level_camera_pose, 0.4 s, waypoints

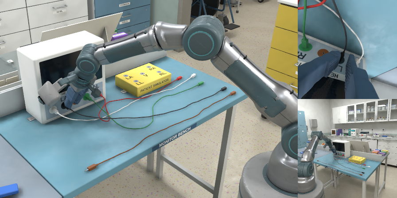R -270 717 1182, -39 87 31, -62 0 -78, 17. Base. Camera 805, 1 50 86, 100 -3 0
R432679545461587531438500422017 B500500500

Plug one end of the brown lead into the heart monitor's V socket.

R442677525452587509477498403017
